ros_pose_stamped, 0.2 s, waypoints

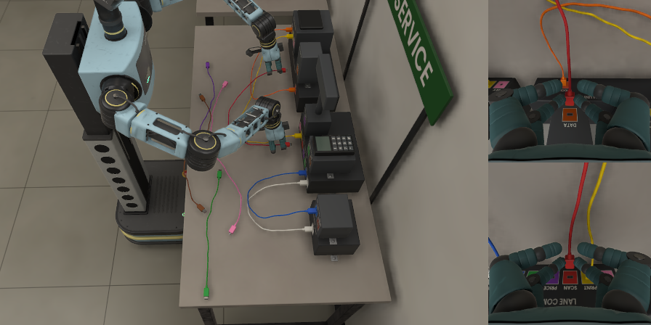R 576 -137 42, 26 0 -97, 0 100 0, 17, tips 19 -17 109, 19 17 109, -19 13 129, -19 -14 129. L 575 157 135, 26 0 -97, 0 100 0, 17, tips 19 17 109, 19 -16 109, -19 -13 129, -19 14 130. Base. Camera 415 -981 1270, 2 53 -85, 100 -3 1
right_pose: {position: {x: 0.5756, y: -0.1368, z: 0.0417}, orientation: {x: 0.000, y: 0.992, z: 0.001, w: 0.130}}
right_gripper: {position: 0.0174}
right_thumb: {thumb_x: 0.0186, thumb_y: -0.0166, thumb_z: 0.1092}
right_index: {index_x: 0.0186, index_y: 0.0170, index_z: 0.1091}
right_middle: {middle_x: -0.0186, middle_y: 0.0135, middle_z: 0.1290}
right_ring: {ring_x: -0.0186, ring_y: -0.0136, ring_z: 0.1290}
left_pose: {position: {x: 0.5747, y: 0.1572, z: 0.1354}, orientation: {x: 0.000, y: 0.991, z: 0.000, w: 0.132}}
left_gripper: {position: 0.0168}
left_thumb: {thumb_x: 0.0186, thumb_y: 0.0166, thumb_z: 0.1093}
left_index: {index_x: 0.0186, index_y: -0.0164, index_z: 0.1093}
left_middle: {middle_x: -0.0186, middle_y: -0.0132, middle_z: 0.1295}
left_ring: {ring_x: -0.0186, ring_y: 0.0138, ring_z: 0.1295}
base: {forward: 0.0000, left: 0.0000, turn_left: 0.000}

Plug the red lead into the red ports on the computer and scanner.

right_pose: {position: {x: 0.5966, y: -0.1362, z: 0.0410}, orientation: {x: 0.000, y: 0.992, z: 0.001, w: 0.125}}
right_gripper: {position: 0.0177}
right_thumb: {thumb_x: 0.0186, thumb_y: -0.0168, thumb_z: 0.1093}
right_index: {index_x: 0.0186, index_y: 0.0169, index_z: 0.1092}
right_middle: {middle_x: -0.0186, middle_y: 0.0001, middle_z: 0.1232}
right_ring: {ring_x: -0.0186, ring_y: -0.0002, ring_z: 0.1232}
left_pose: {position: {x: 0.5959, y: 0.1578, z: 0.1348}, orientation: {x: 0.000, y: 0.991, z: 0.000, w: 0.132}}
left_gripper: {position: 0.0170}
left_index: {index_x: 0.0186, index_y: -0.0164, index_z: 0.1094}
left_middle: {middle_x: -0.0186, middle_y: 0.0006, middle_z: 0.1235}
left_ring: {ring_x: -0.0186, ring_y: 0.0007, ring_z: 0.1245}
base: {forward: 0.0001, left: 0.0000, turn_left: 0.000}
